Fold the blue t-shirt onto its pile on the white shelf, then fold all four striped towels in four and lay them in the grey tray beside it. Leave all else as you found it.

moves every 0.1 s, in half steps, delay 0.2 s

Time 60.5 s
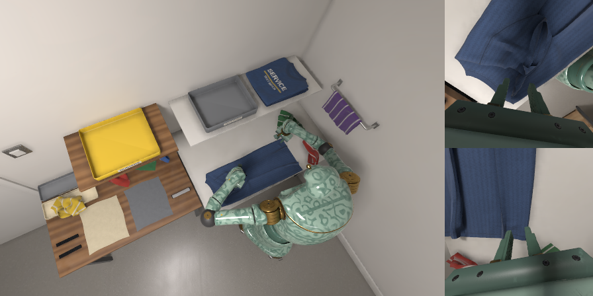C567 R628880430500600500431500573025e691841398 L540875344500600500586500448039e502815283

B493543519
B492546520
B491550522
B491552523
B490554524
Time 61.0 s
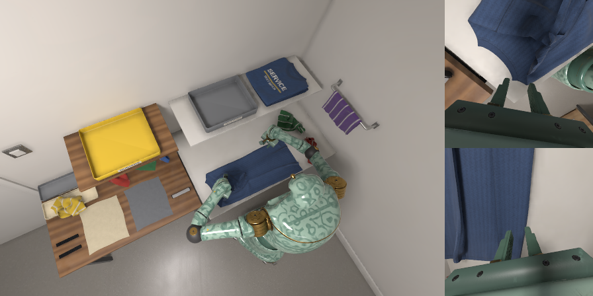C567 R601880418500600500427500568025e665841390 L518875327500600500589500454039e484815262

B490554524
B491554524
B491554524
B491551523
B491549522
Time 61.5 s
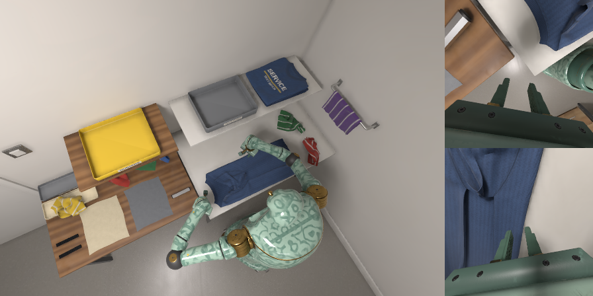C567 R564880398500600500421500561025e631841377 L490875300500600500593500462039e462815233

B492547521
B493543519
B493539517
B494533514
B495527512
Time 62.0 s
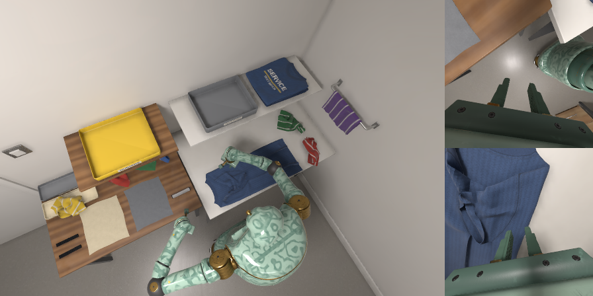C567 R533880378500600500416500555025e601841362 L467875274500600500595500470039e444815205

B496522510
B498516507
B499509504
hold
hold
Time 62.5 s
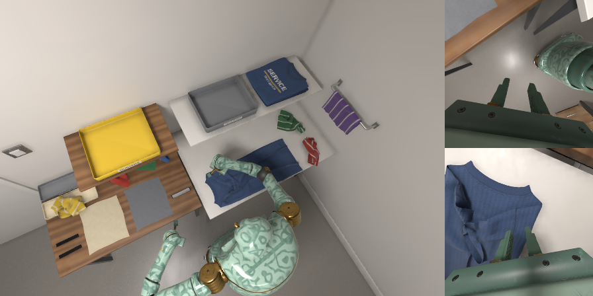C567 R517880366500600500414500551025e586841353 L456875259500600500597500474039e436815189

hold
hold
R496500498500494500500 L524500525500516500500
R493502500500488500500 L548498551500532500500
R492502502500486500500 L558500563500538500500
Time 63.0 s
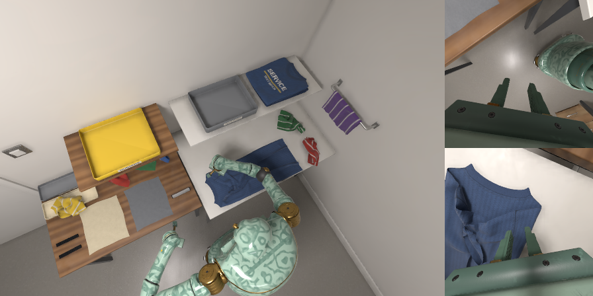C567 R516880365500600500414500551025e585841352 L455875258500600500597500474039e435815188

R491502501500484500500 L554500561500538500497
R492500498500484500500 L553500559500540500497
R492500498500486500503 L552500558502538499500
R493502500501486502500 L553500555502538499500
R493502500501486502500 L550498550500538500500
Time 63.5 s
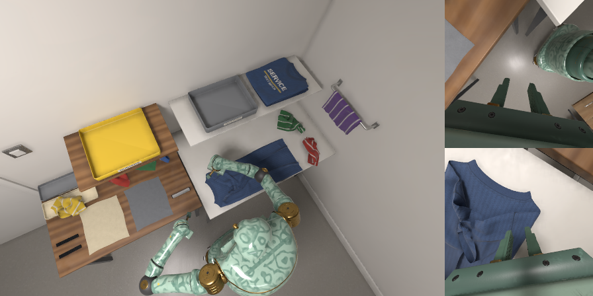C567 R514881365501600499408501539025e583841351 L469875273500600499583499444039e433827211

R492502498500484500500 L548498546501538502500
R491500501500484500500 L546500543502538499500
R491500501500486500500 L543500538502538499500
R493500500500486500500 L541500534502536499500e523520551
R492502498500486500500 L539500528500536500497e524520546
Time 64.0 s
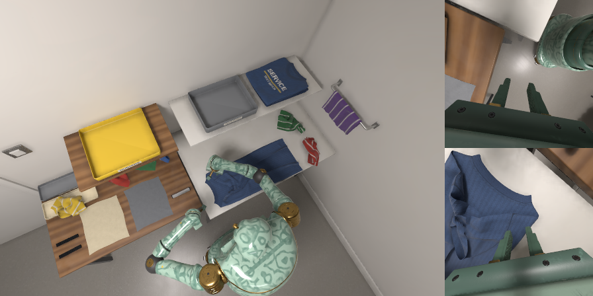C567 R512881365500600500403500526028e580842350 L483875287500600500557500418036e437832232

R492502498501486502500 L537500524500534500497
R492502498501484502500 L537500524502534499500
R493502500500484500500 L537502524502534499500
R491502501500486500500 L536502523500534500500
R491500501500486500503 L536502523500534500500
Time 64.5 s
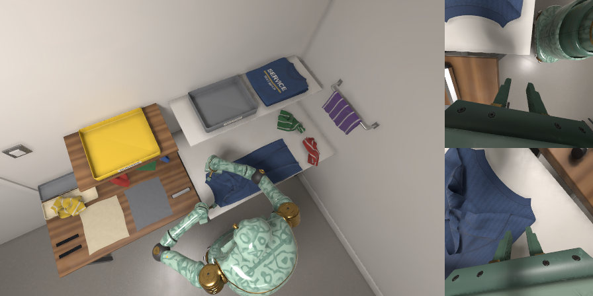C567 R509882365500600500401500512028e578842349 L493875295500600500527500404033e443836245

R493500500502486499500 L536504523502532499500
R493502500503486501500 L534506522502532499500e531520529
R492502498501484502500 L533504520500532500500e532520527
R492502498500484500500 L533504520500534500500
R490500499500486500500 L533506520501534502500
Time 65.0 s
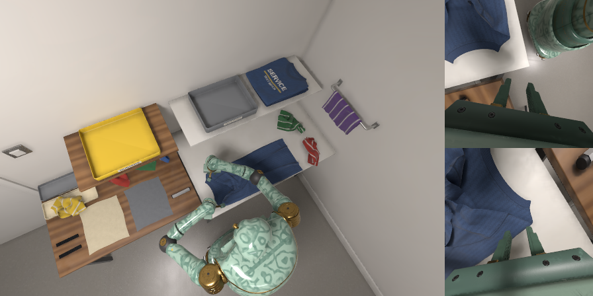C567 R507883366500600500400500498031e575842348 L503877302500600500495500400033e450840254

R490500499500486500500 L532508519503534501500e526508524
R493500500500486500500 L529506518502532499500e520502523
R493502500500486500500 L528506516500534500500e521504520
R493502500500486500500 L528508516500534500500
R493500500501484502500 L525510515500534500500
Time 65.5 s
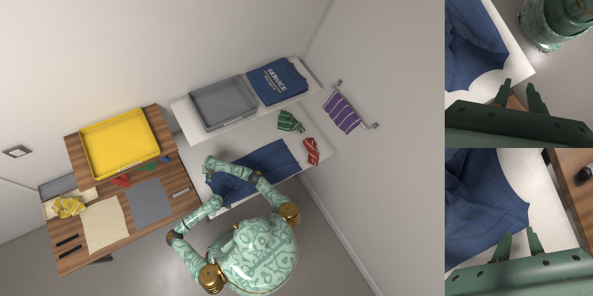C567 R504883365500600500401500484031e573842347 L511878307500600500464500407033e458842261

R491500501501484502500 L524508514502532499500e521510513
R490502499500486500500 L523508512502532499500e516502512
R490502499500486500500 L520510511500534500500e518506511
R492500498500486500500 L518510511500534500500
R493502500500486500500 L517510509500534500500
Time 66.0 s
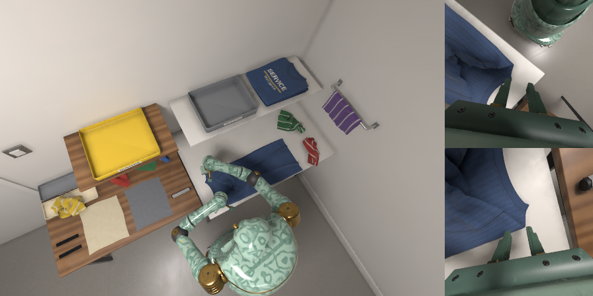C567 R502884366500600500404500471031e570841346 L518881311500600500437500423033e464844266

R493502500500484500503 L514510508502534499500
R492502498500484500500 L512512505502534499500
R492500498501486502500 L509510504500530500500
L505506501500518500500
R500500500500498500500 L503502501
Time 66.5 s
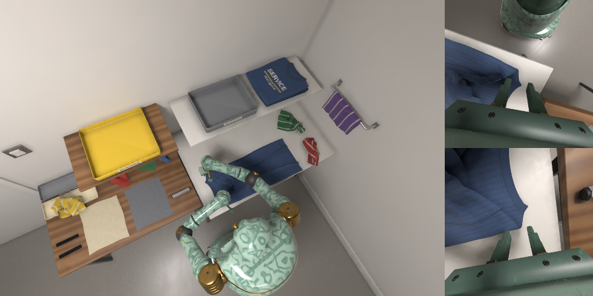C567 R500885365500600500410500457034e568840345 L522884313500600500415500447033e470848266

hold
hold
R504520500502500499500 L503520505502500499500
R509540499 L507540512
R510546501501500497500 L507546512501500497500
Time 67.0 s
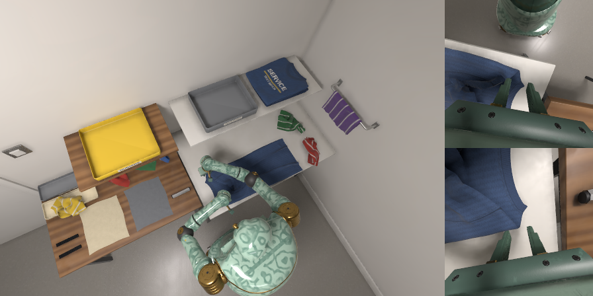C567 R499885365500600500411500454034e567840344 L523885314500600500411500454033e471849266

R511542503502500496500 L506542510502500496500
R509538499502500496500 L505538509
R506530499 L505530509503500498500
R504526500501500497500 L504526507502500496500
R503522501502500496500 L502522503502500496500
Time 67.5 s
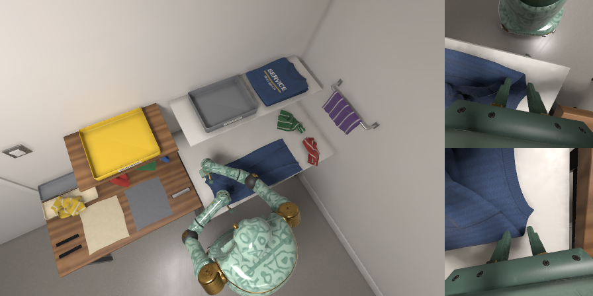C567 R501896366503600501411503454034e568844342 L524896317503600501411503454033e478858262

R502516499 L501516502
R502512499 L502512499
R502508499 L502508499
R500504500 L500506500
R500504500
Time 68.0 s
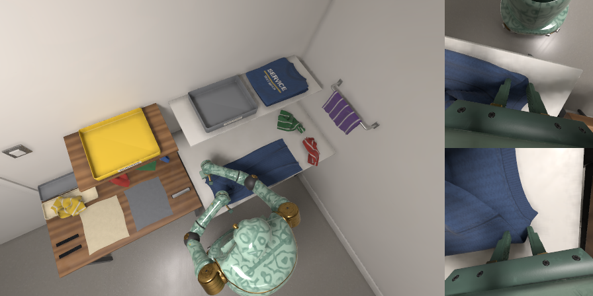C567 R502902366505600502411505454034e568845341 L525902318505600502411505454033e480861259

R500504500500500500492 L499504498500500500495
R502504499 L500504500
R503504501498500501490 L500504500498500501494
R505504501 L503504501
R505504501500500500494 L504504502501500502494
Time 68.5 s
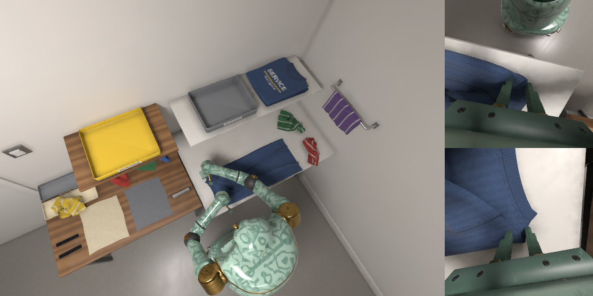C567 R502902366505600503411506454026e568845341 L525902318505600503411506454028e480861259

R506504503 L506504503
R509504504500500500494 L506504503498500501495
R509504504 L506506503498500501500
R509504504498502501496 L506506503500500500495
R509504504 L507506500
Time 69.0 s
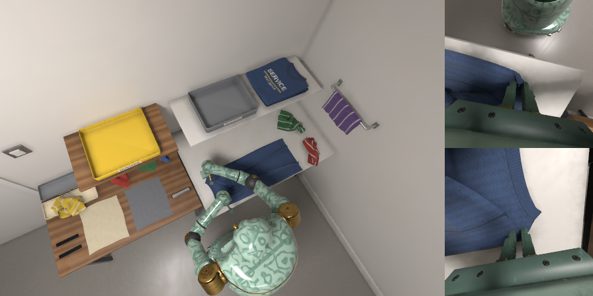C567 R503902366505600503411506454012e569846341 L526902319505600503411506454013e481861260

R507506505500500500495 L507506500
R506506503 L505506501
R506506503 L505506501
R505506501499500498500
hold
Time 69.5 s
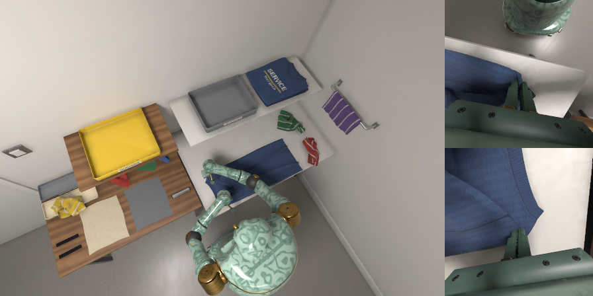C567 R505902367504600503411505454001e571846342 L528902319505600503411506454007e482861261

hold
hold
R504496502498500501500 L500496500499500503500
R505486501498500504500 L500486500498500504500
R505476501 L503478501496500505500
R502470499498500504500 L504472500499500505500
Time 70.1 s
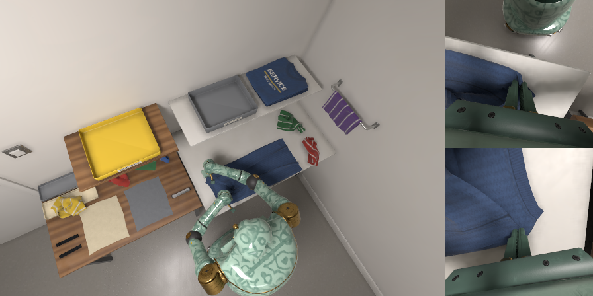C567 R505901367504600502411505454001e571846342 L528902320504600503411505454006e482860261

R502468499498500504500 L504468500498500504500
R504468502498500504500 L503468501498500504500
R506464503 L505464501
R506460503 L508460502e496476521
R509454504e503490510 L509454504e496472525
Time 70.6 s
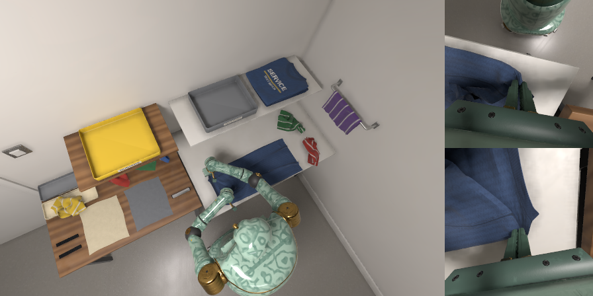C567 R506894368500600500411500454001e574845345 L529894320500600500411500454006e481855267

R512452505 L510452506
R513452506 L512452505
R513450506 L515450505e486444536
R515452505 L515452505
R515456505 L513454506
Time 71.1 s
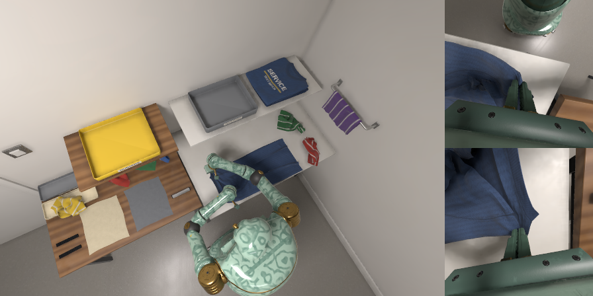C567 R509882369500600500411500454001e576842348 L531882321500600500411500454006e479847274

R513460506 L515460505
R514460508 L515462505
R516464507 L516464507
R516464507e520466523 L517466509
R517468506e520466523 L517468509
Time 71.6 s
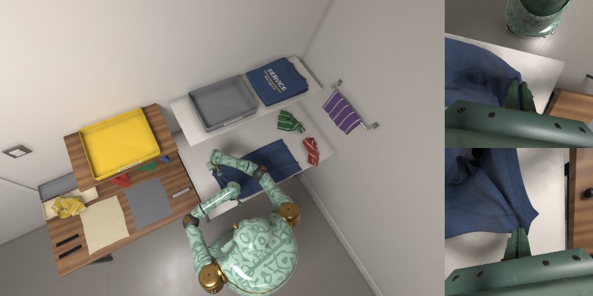C567 R512870371500600500411500454001e579835353 L535871323500600500411500454006e478835281

R519468510 L518468508
R519470510 L518470508
R517474509 L518474508e509462516
R511486503 L509484504e502470511
R504494500 L503494501
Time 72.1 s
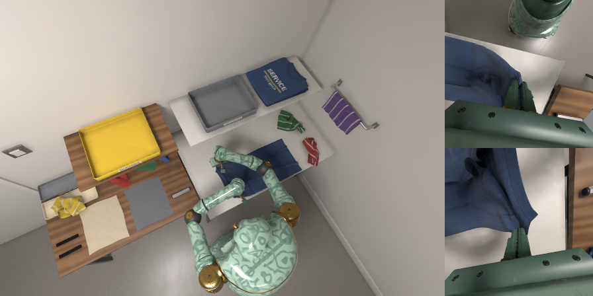C567 R517862374500600500411500454001e585828359 L540862326500600500411500454006e482826286

R500498500
hold
hold
hold
hold
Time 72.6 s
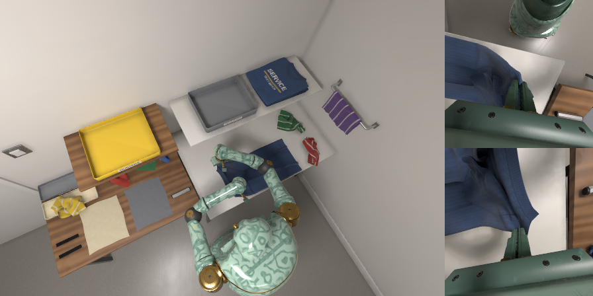C567 R518860374500600500411500454001e586826359 L541860326500600500411500454006e482823287

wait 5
B500499500
B499495500
B498489500
B497483500
B497478499
B496472499
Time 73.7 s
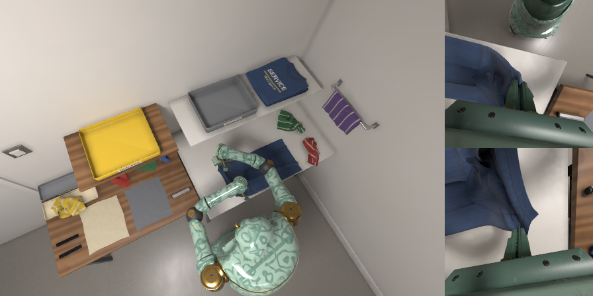C567 R521860376500600500411500454001e588826360 L544860328500600500411500454006e484823288

B495467500
B494463500
B493459499
B493455499
B492450499
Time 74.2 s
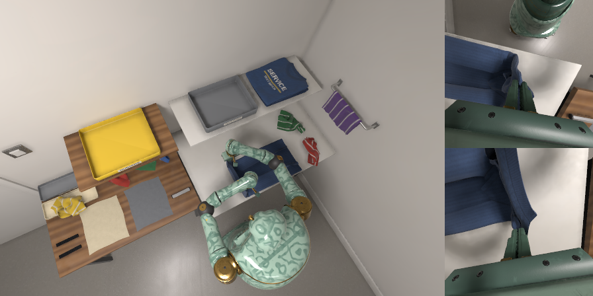C567 R537860384500600500411500454001e602826368 L560860336500600500411500454006e498823296

B492449499
B492447499
B491445499
B491444499
B491444499
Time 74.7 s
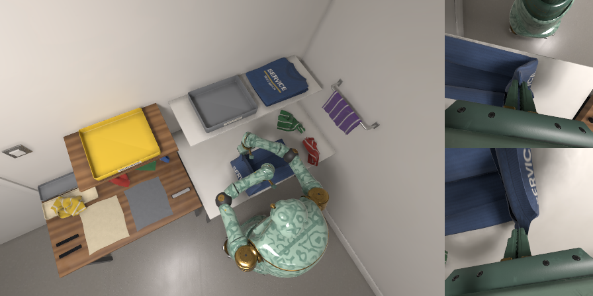C567 R562860397500600500411500455001e627826380 L585860349500600500411500454006e523823309

B492444499
B492446499
B492448499
B492450500
B492453499
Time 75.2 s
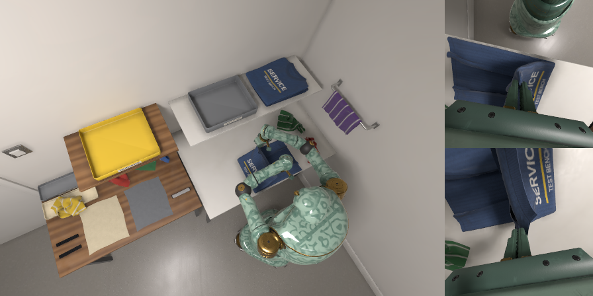C567 R590860411500600500411500455001e655826394 L612860363500600500411500455006e550823323

B493456499
B494461499
B495465500
B495469500
B496475500
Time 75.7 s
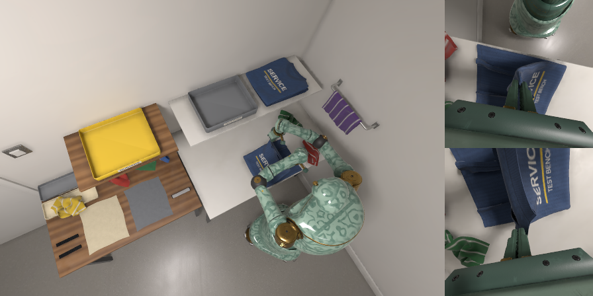C567 R612860422500600500411500455001e677826405 L634860374500600500411500455006e573823334

B497481499
B498486499
B499492500
hold
hold
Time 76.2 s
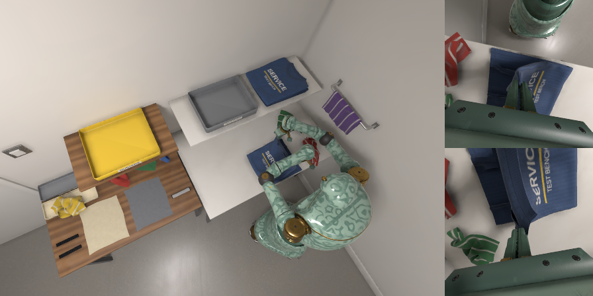C567 R622860427500600500411500455001e689826411 L645860379500600500411500455006e584823340

hold
hold
hold
hold
hold
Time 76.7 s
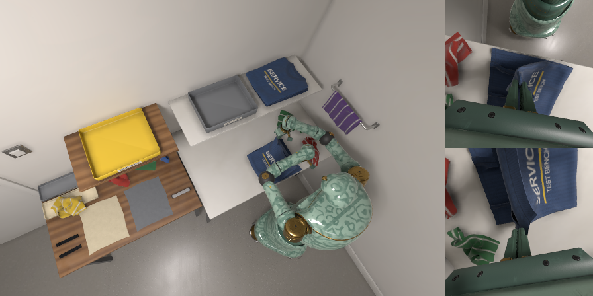C567 R622860427500600500411500455001e689826411 L645860379500600500411500455006e585823340

hold
R499498498 L499498498 B500499500
R495498496 L495498496 B500497499
R489500493 L492500493 B500496498
R483500491500498500500 L486500492500498500500 B499494497
R479498487 L480500489 B499492496
R475498485 L478498485500498500500 B499490495
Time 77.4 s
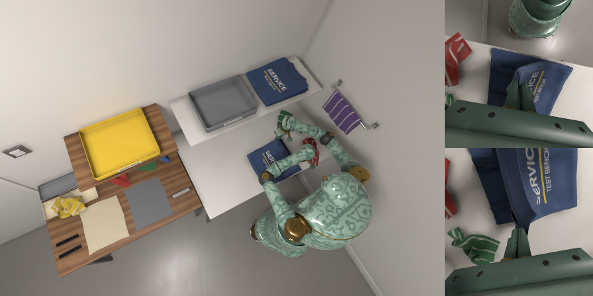C567 R622860427500600500410500455001e690826411 L645860379500600500411500455006e584823341

R472498484501498502500 L475498485 B499488494
R467498482500496500500 L472500484498498501500 B499487493
R466498481 L471500482498496501500 B499486493
R462500478501498502500 L467500480500496500500 B499485493
R461498477501496502500 L466498481 B499484493
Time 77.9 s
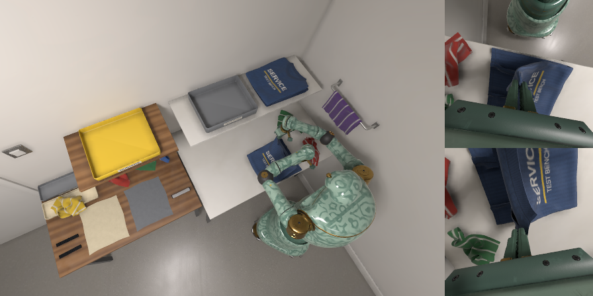C567 R623860427500600500411500455001e690826412 L645860379500600500410500455006e583822343

R459498478 L466498481500498500500e467506480 B499484492
R459498478500498500500 L465498479500496500500 B499484492
R461500477500496500500 L465500479 B499485492
R462498478 L467500482498498501500 B499485493
R463498480501498502500 L468500481498496501500 B499486493
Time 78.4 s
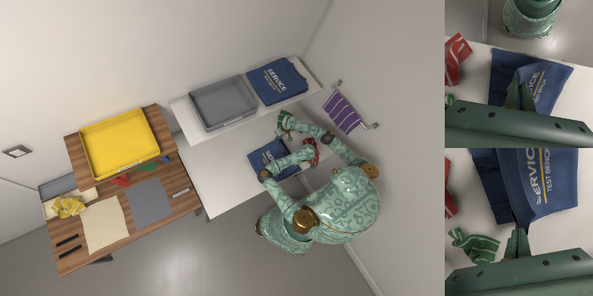C567 R623860427500600500410500456001e691824412 L645860379500600501411501455006e583823344

R467498482501498502500 L471498482 B499487493
R472498484 L475498485500498500500 B499488494
R475498485500498500500 L479498487 B499489495
R480498489500498500500 L484500488 B499491496
R483498491e481502488 L487500489500498500500 B500494497
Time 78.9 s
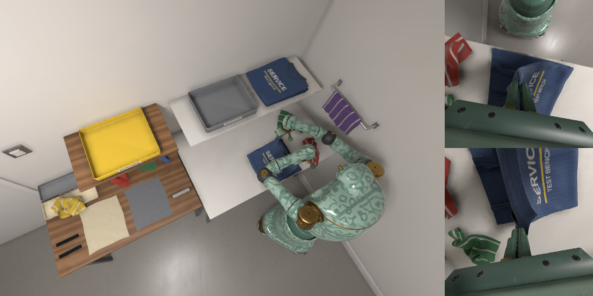C567 R623860427500600500410500456001e691823411 L645860379500600501411500455006e583822346

R488498491 L489500493 B500496498
R493500495 L494498497 B500497498
hold
hold
hold
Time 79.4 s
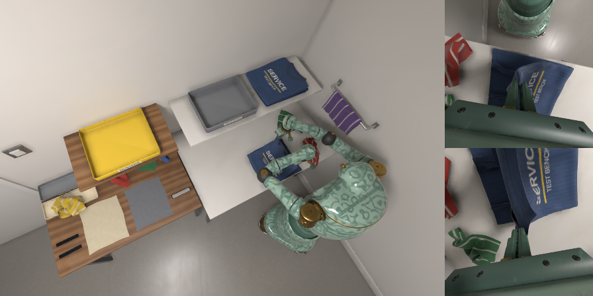C567 R623860428500600500410500456001e691823410 L645860379500600501411501455006e583822346

hold
hold
hold
hold
R508510502498500504500 L509510504498500504500
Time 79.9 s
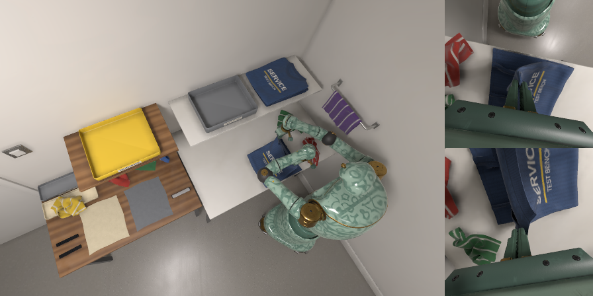C567 R624860428500600500410500456001e691823410 L646860379500600501410500455006e583822346

R515520505497500506500 L520520507497500506500
R518526508496500509500 L524524509496500509500
R517524506496498509500 L523524507496498509500
R515524505495498507500 L520526507495498507500
R515526505495500507500 L520526507495500507500
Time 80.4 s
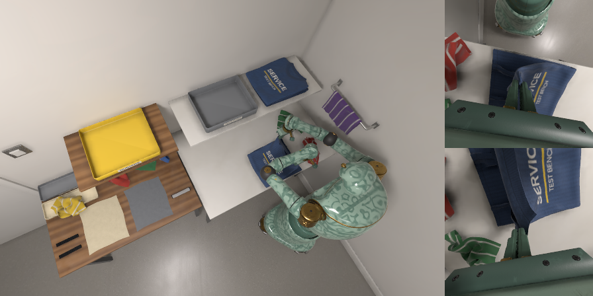C567 R627864429495600497411494456001e696827411 L649864381495600498411494455006e587822349

R516528507496500509500 L520526507497500506500
R516528507496498509500 L520528507497498506500
R515526505498498508500 L517528506496498509500
R512528505498500508500 L517528506496500509500
R513530506495500507500 L517528506497500506500
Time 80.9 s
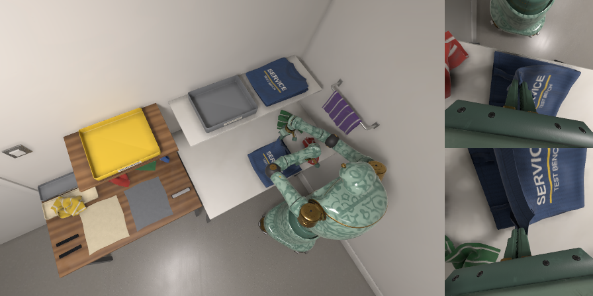C567 R631872431487599493412486455001e703835411 L655872383488599493412486455006e596824354

R512530505495500507500 L517528506497500506500e531522505
R512530505497500506500 L515530505497500506500
R512530505497500506500 L515530505497500506500
R512530505498500508500 L515530505497500506500
R512532505498500508500 L514532504497500506500
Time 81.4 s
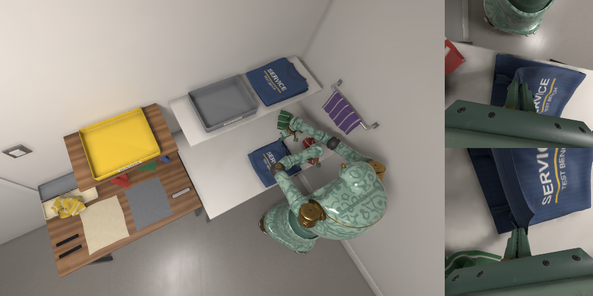C567 R634880432481598490413478455001e709841410 L659880385480598490413478455006e604828356

R511532503495500507500 L514532504497500506500
R509532504497500506500 L514532504497500506500
R509532504497500506500 L512534505499500505500
R509534504497500506500 L512534505499500505500
R509536504498500508500 L511534503497500506500
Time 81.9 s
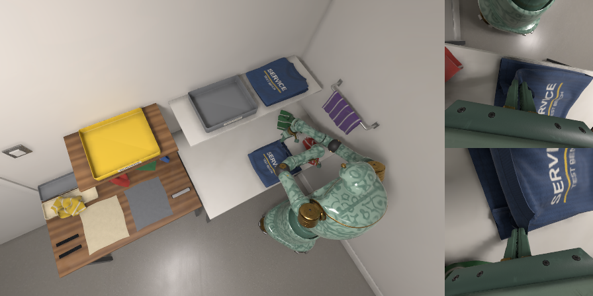C567 R637889434475596487415471456001e714847408 L662889386474596486415471456006e613833357

R509532504498500508500 L510532501497500506500
R505520501 L505520501
hold
hold
hold
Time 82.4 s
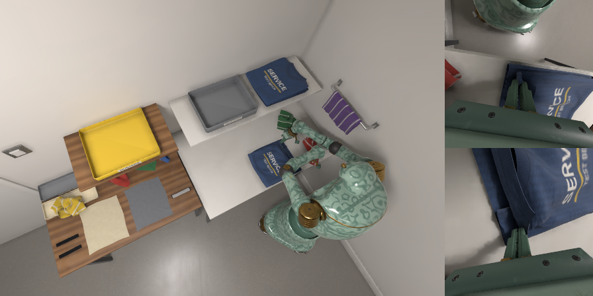C567 R639897435469594484417466456001e717851406 L664897387470594484417466457006e620837356

R500498500503500494512 L502500499503500494508
R499498498505500488526 L499498498507500489522
R498496497506500487500 L496496498508500486500
R499496498508500486514 L499496498507500484514e471520482
R499496498507500484500 L499496498508500486500
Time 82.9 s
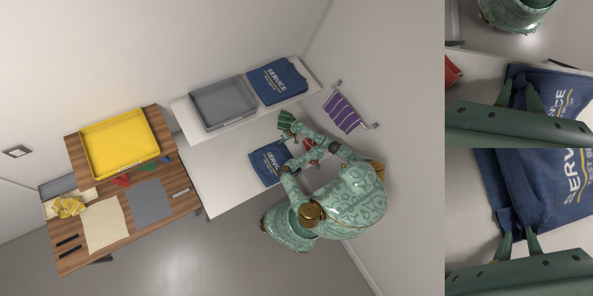C567 R638897434475596487415472456027e715850406 L664897387475596488415472456028e618838355

R497496499507500484514 L499496498508500486514
R497496499508500486500 L499496498506500487500
R499498498508500486500 L499494498506500487500
L499496498504500491500
hold
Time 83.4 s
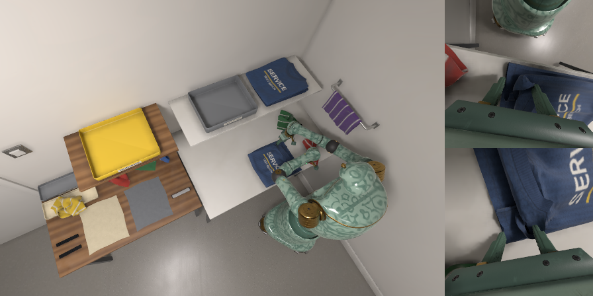C567 R638896434488599494412487454055e710847407 L664896387488599494412486454056e610843351

R501498497
hold
hold
R493504495503500494492 L493502495504500495492
R486506492506500490484 L486504492506500490484
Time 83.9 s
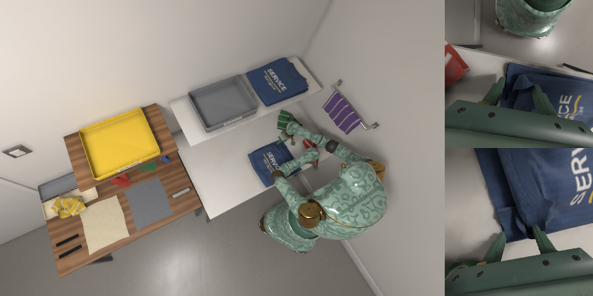C567 R638896434490599495412489454055e709846407 L664895387491599495412490454056e608844349

R485506490507500489500 L486504492506500487500
R492504493507500489500 L492504493506500490500
R498502497505500493500 L496502498503500494500
hold
hold
